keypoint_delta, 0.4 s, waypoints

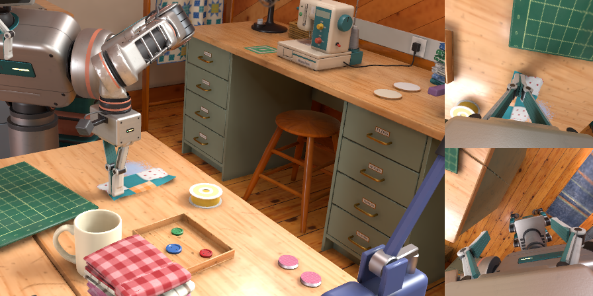R -584 437 1470, 0 100 0, -99 0 16, 144. L -187 609 1133, 0 100 0, -71 0 71, 0. Camera 630, 3 40 91, 100 -7 0

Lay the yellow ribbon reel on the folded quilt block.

R500500500504500500496500501 L500469501499500499499500499
